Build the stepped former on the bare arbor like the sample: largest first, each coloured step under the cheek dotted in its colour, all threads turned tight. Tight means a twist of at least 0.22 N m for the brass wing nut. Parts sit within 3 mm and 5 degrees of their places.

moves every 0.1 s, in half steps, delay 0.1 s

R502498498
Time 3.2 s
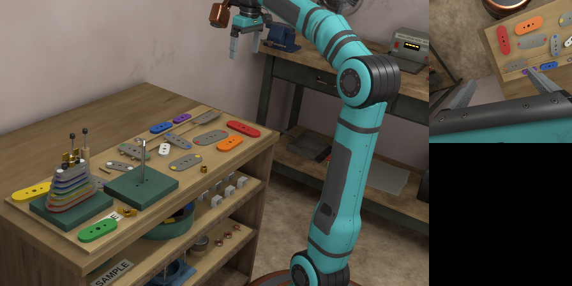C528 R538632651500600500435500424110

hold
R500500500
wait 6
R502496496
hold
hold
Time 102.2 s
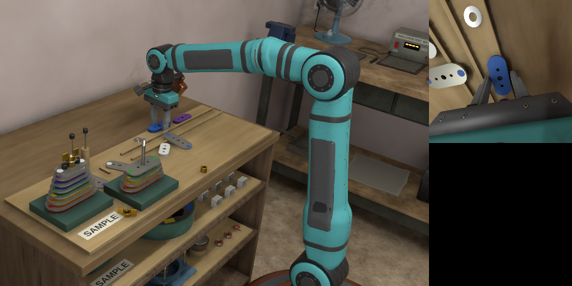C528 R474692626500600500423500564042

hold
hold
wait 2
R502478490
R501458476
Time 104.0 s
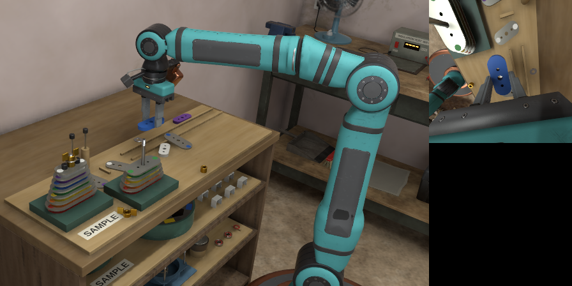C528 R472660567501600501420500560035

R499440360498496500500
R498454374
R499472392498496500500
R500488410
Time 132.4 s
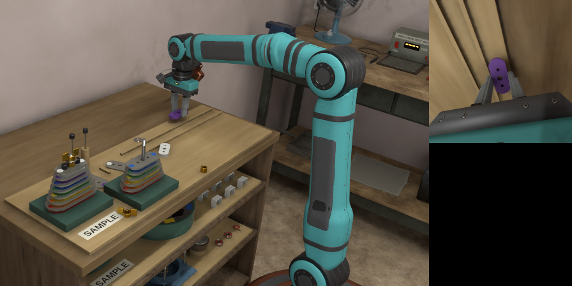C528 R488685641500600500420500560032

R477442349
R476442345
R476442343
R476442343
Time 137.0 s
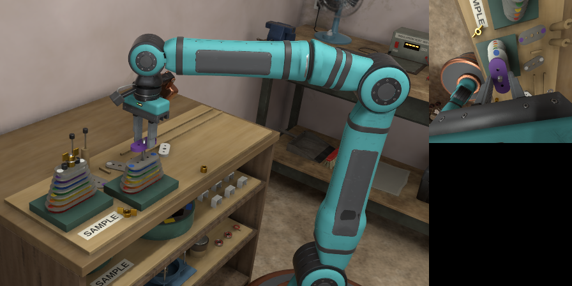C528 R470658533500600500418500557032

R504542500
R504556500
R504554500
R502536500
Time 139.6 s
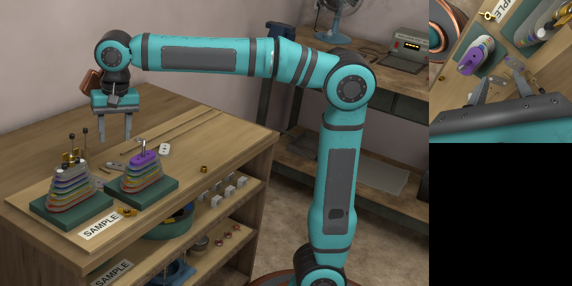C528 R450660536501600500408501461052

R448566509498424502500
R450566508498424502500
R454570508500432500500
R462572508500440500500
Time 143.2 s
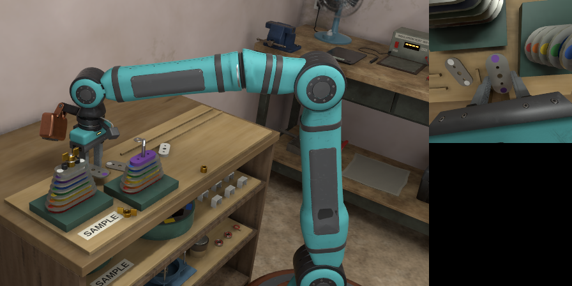C528 R436682539500600500455500410043

R552420493500568500500
R558430493500576500500
R560434491500580500500
R560438491500580500500
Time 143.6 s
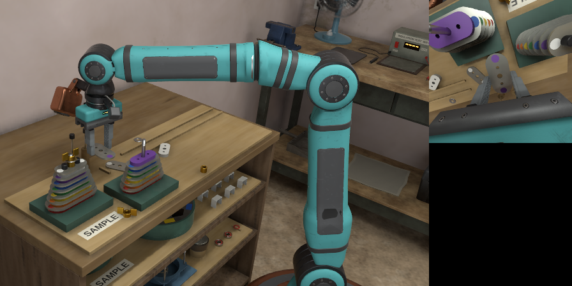C528 R442667538500600500429500429043

R560438491500580500500
R560440491500580500500
R560440491500580500500
R560446491500580500500
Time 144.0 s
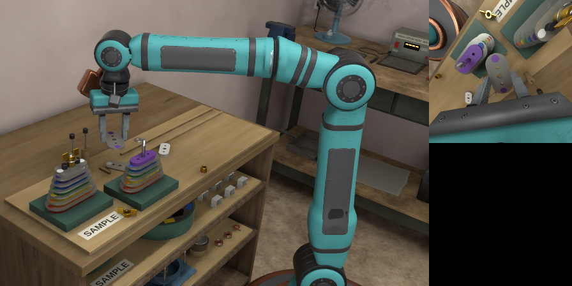C528 R452657536500600500405500467043

R560460491500580500500
R560478491500580498500
R558490491500578498500
R554496493500572498500
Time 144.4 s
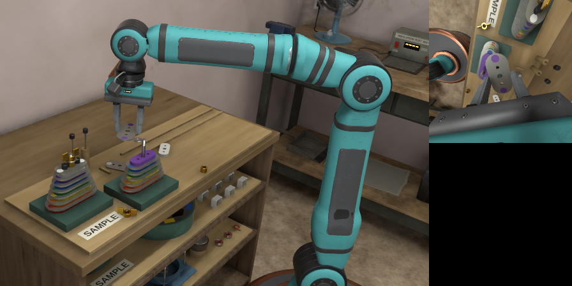C528 R461651535499600500401499512043

R548498494500562500500
R540500496500550500500
R530506497500538500500
R520510497500526500500
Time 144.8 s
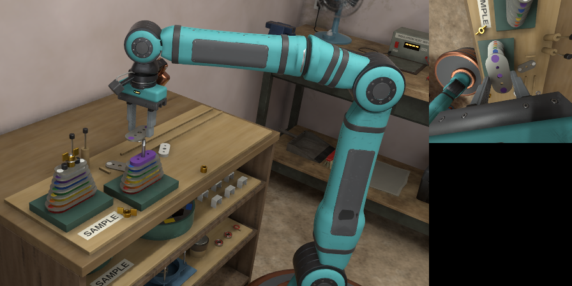C528 R469651534500600500412500547043

R512510499
hold
R504500500
hold
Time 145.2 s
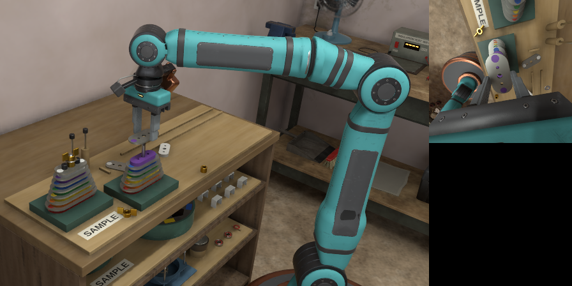C528 R471652533500600500418500557043

hold
R502504500
R504510500
R504514500
R504516500
R502516500
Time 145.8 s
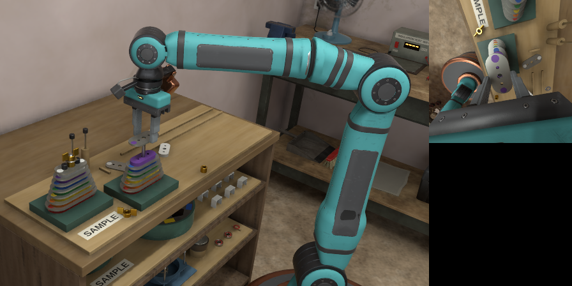C528 R471654533500600500418500557043

R502516500
R502516500
R504514500
R504510500
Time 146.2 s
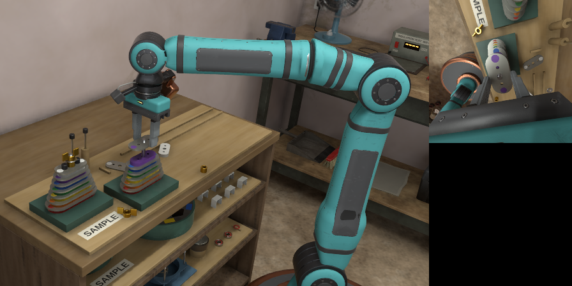C528 R471657533500600500418500557043

hold
hold
hold
hold
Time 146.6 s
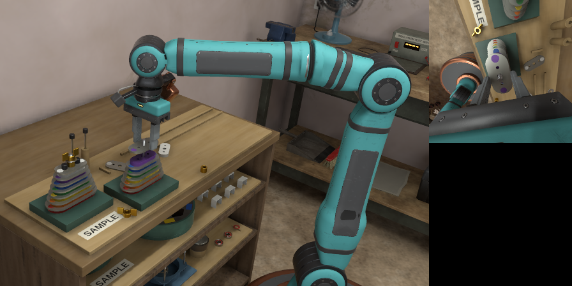C528 R471659533500600500418500557043

R502514502
R502530502
R502542502
R502540500
R504526500
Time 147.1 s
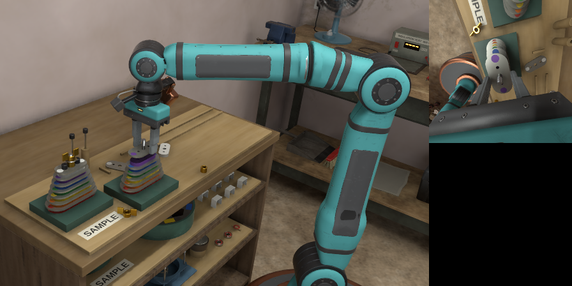C528 R471663533500600500418500557043

R504514500500500500510
R502504500500500500508
hold
R502498500
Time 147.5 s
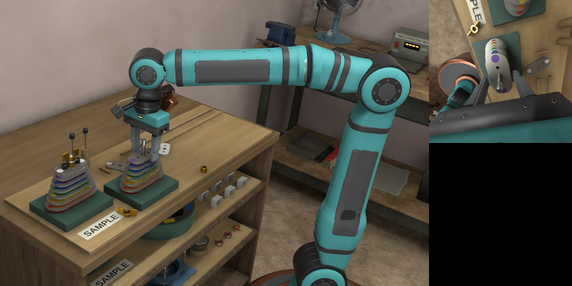C528 R471666533500600500418500557051

hold
hold
R504476502
R504452506
R507422520500494502500
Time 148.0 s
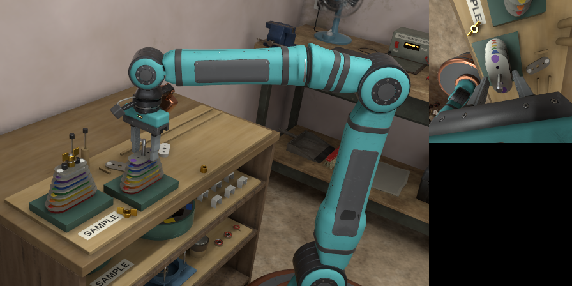C528 R471665533501600500418500557051

R510412540500488500500
R516454575500476500500
R521514607500466500500
R526566629500460500500
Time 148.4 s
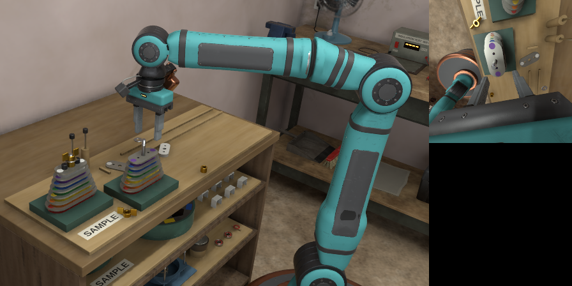C528 R472655541500600500414500550051

R529586639500458500486
R531592641500456500500
R531594641502456500500
R529590633502458502500
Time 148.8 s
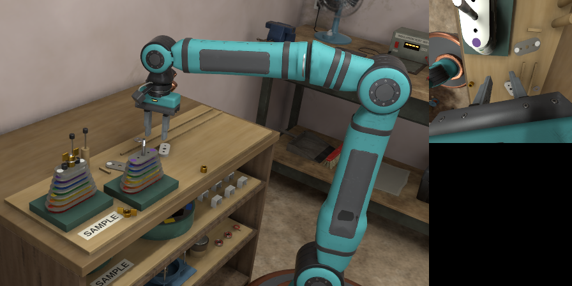C528 R476668563500600499404501529037

R526582623502462502500
R523566599502468502500
R518550575502476500500
R510530546
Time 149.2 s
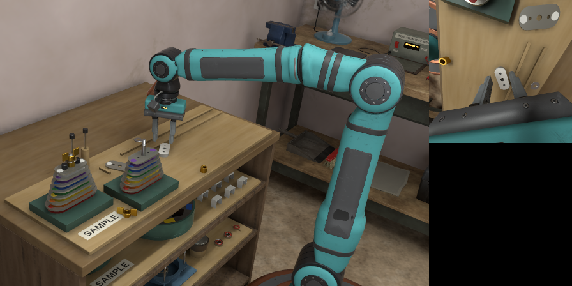C528 R480681582500600499400500508037

hold
hold
hold
hold
R502518500
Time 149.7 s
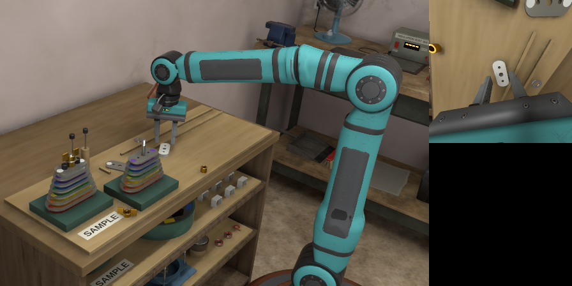C528 R481684586500600500400500504037

R504536500
R504544500
R502538500
R502524498
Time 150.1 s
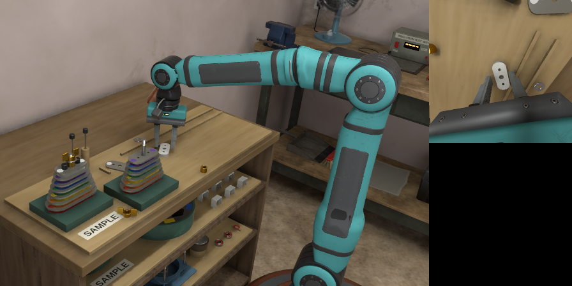C528 R481688586500600500400500504037

hold
hold
R502498500500498500484
hold
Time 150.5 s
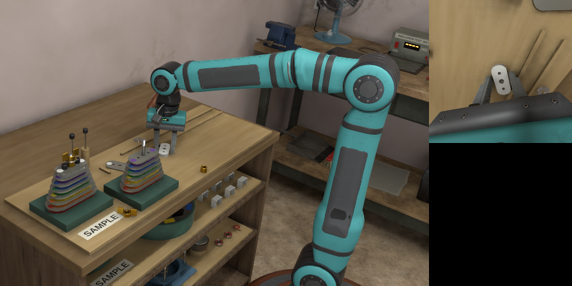C528 R481692586500600500400500504037

hold
hold
R502498500500500500491
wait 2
R500476496500502502500
R499454486500504502500
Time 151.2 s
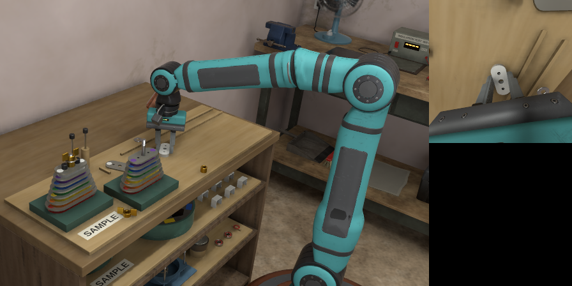C528 R481692586501600500400501503029

R494428460500512502500
R489414430500520500500
R481402401500530500500
R476396385500534500500
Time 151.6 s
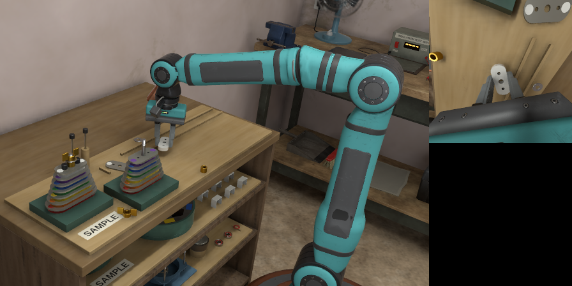C528 R480683581500600500400500509029

R476392377500536500500
R476392375498538500500
R478394377498536500500
R478398379498536500500
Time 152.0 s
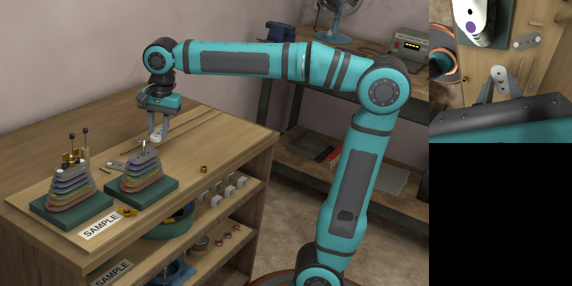C528 R476666562500600501404499528029

R478416387498534500500
R481438393498532500500
R481464407498528500500
R486484419498524500500
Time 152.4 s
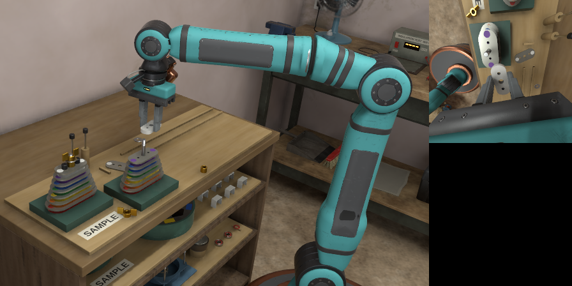C528 R472652544500600501411499546029

R489502438498518500500
R494510458498512500500
R497510478
hold
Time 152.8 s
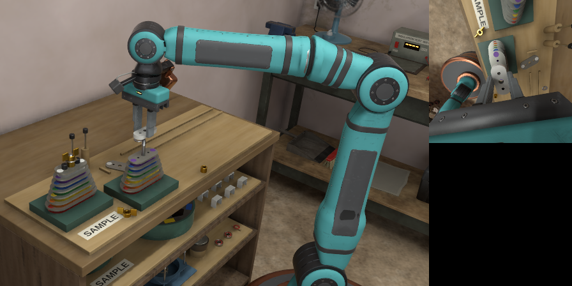C528 R470651532500600500417500556029

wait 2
R504498500
hold
R504500498
R504506498
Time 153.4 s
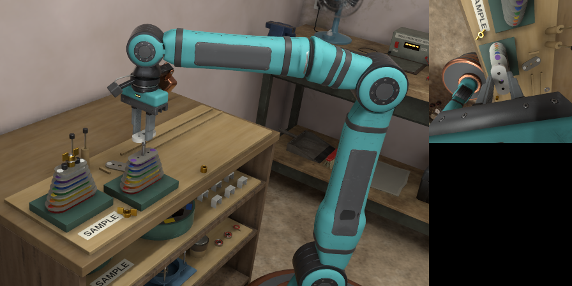C528 R469652531500600500418500557029

R504512498
R502516500
R502516502
R502516502
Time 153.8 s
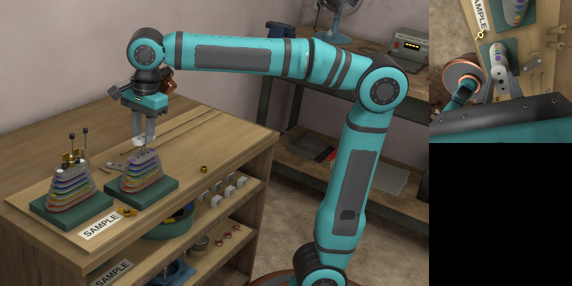C528 R469654531500600500418500557029

R502516502
R502516500
R502514500
hold
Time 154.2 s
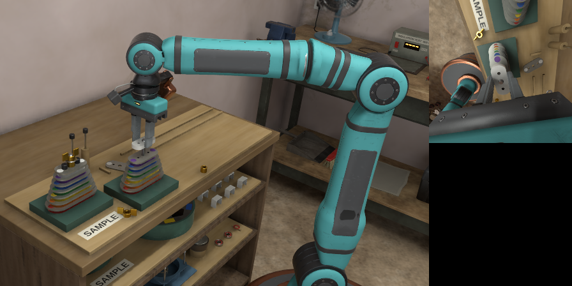C528 R469657531500600500418500557029

hold
hold
hold
R504512500
R504526500
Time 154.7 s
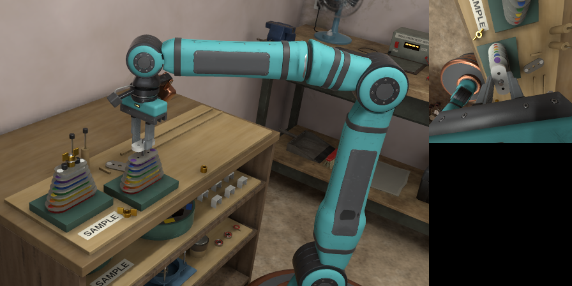C528 R469658531500600500418500557029

R504536500
R502534500
R502522500
R502512500500500500510
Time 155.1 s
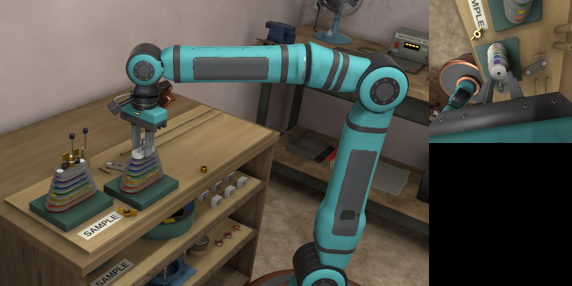C528 R469664531500600500418500557029

R504504500500500500508
hold
hold
hold
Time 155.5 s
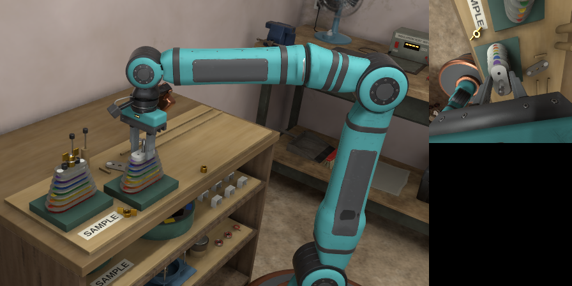C528 R469665531500600500418500557037

hold
R502478502
R502456502
R500426504500496500500
R496410510500488500500
R487426525500468500500
